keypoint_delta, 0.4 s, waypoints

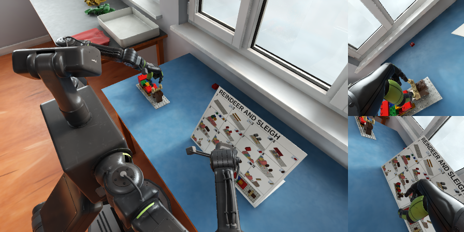R 152 730 395, 1 100 0, 36 0 93, 22, tips 15 21 124, 15 72 125, 6 43 74, -10 40 66, -21 39 60. L -116 740 885, 3 100 1, -84 3 -54, 19, tips 15 -23 124, 15 -70 125, 6 -44 74, -10 -40 66, -21 -39 60. Base. Camera 875, -2 75 66, 100 2 0

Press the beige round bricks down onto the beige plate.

R500500500498500496501500504t500501500i500499500m499500500r500500500l501500499 L500510500496499498504499503t500501500i500498500m500500500r500500500l500500500 B500500500
